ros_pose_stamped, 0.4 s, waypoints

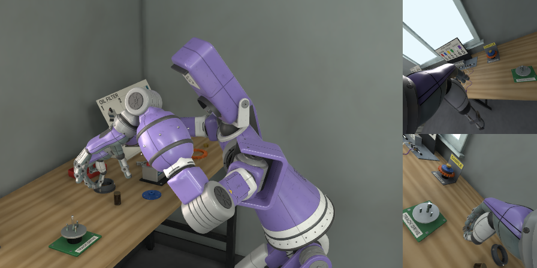R 557 -95 153, -1 0 -100, 98 -20 -1, 12, tips 15 32 124, 23 61 125, 6 57 125, -10 43 56. L 463 308 381, 0 0 -100, -100 0 0, 96, tips 15 12 123, 21 -106 124, 4 -106 125, -13 -107 122. Base. Camera 297 1460 933, -6 -93 -36, -100 6 1
right_pose: {position: {x: 0.5566, y: -0.0949, z: 0.1525}, orientation: {x: -0.775, y: -0.632, z: 0.002, w: 0.003}}
right_gripper: {position: 0.0117}
right_thumb: {thumb_x: 0.0150, thumb_y: 0.0324, thumb_z: 0.1238}
right_index: {index_x: 0.0233, index_y: 0.0612, index_z: 0.1250}
right_middle: {middle_x: 0.0064, middle_y: 0.0569, middle_z: 0.1249}
right_ring: {ring_x: -0.0103, ring_y: 0.0427, ring_z: 0.0561}
left_pose: {position: {x: 0.4632, y: 0.3083, z: 0.3805}, orientation: {x: -0.707, y: 0.707, z: -0.001, w: 0.000}}
left_gripper: {position: 0.0960}
left_thumb: {thumb_x: 0.0151, thumb_y: 0.0120, thumb_z: 0.1231}
left_index: {index_x: 0.0211, index_y: -0.1057, index_z: 0.1242}
left_middle: {middle_x: 0.0040, middle_y: -0.1062, middle_z: 0.1253}
left_ring: {ring_x: -0.0125, ring_y: -0.1069, ring_z: 0.1215}
base: {forward: 0.0000, left: 0.0000, turn_left: 0.000}

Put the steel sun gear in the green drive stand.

right_pose: {position: {x: 0.5994, y: 0.0003, z: 0.1486}, orientation: {x: -0.724, y: -0.690, z: -0.002, w: 0.001}}
right_gripper: {position: 0.0003}
right_thumb: {thumb_x: 0.0169, thumb_y: 0.0466, thumb_z: 0.1194}
right_index: {index_x: 0.0216, index_y: 0.0516, index_z: 0.1220}
right_middle: {middle_x: 0.0063, middle_y: 0.0525, middle_z: 0.1232}
right_ring: {ring_x: -0.0103, ring_y: 0.0425, ring_z: 0.0562}
left_pose: {position: {x: 0.4632, y: 0.3084, z: 0.3802}, orientation: {x: -0.707, y: 0.707, z: -0.001, w: 0.000}}
